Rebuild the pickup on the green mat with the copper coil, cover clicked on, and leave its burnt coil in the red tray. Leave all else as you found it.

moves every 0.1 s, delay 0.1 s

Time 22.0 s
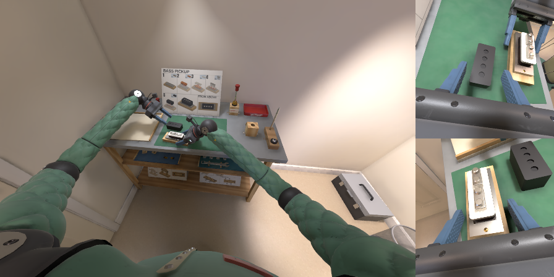C547 R457651389422559523528500596078e591660299 L436639419575563480474499403063e353625313

R485483504 L444487509501494511500
R487484504500500499482 L445489508501494511500
R493490502 L445491508502495512500
R498494500500500500500 L445491508502495512500
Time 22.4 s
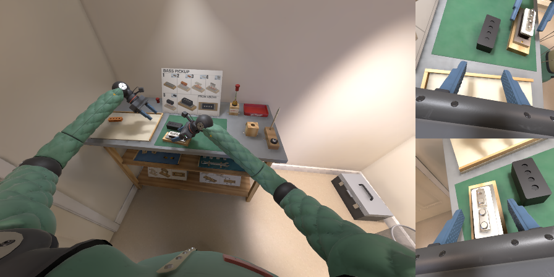C547 R452645391423559523528500596072e587657304 L413634424566574487483498402063e344615310

L444493508501494512500
L444496508501494512500
L443499509501495511500
L444501508501495511500
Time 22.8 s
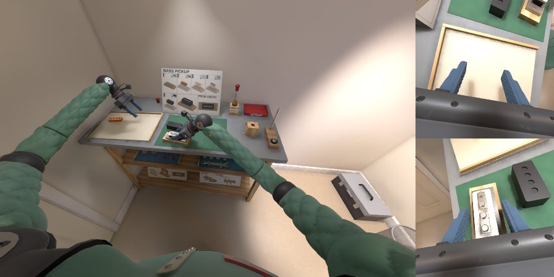C547 R451644391423559522528500596060e586657305 L388633428553584493491497400063e337606308

L443503509501495511500
L443504509502495511500
L444504509502495511500
L444504508502495511500
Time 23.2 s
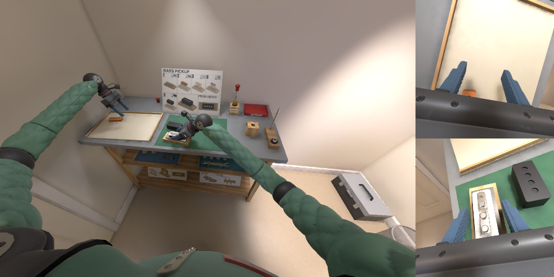C547 R452644391423559522528500596060e587657304 L364635433541591498498498400063e334599308

L454504506501495509500
L464502505501496507500
L481500502
L494498500e509505510
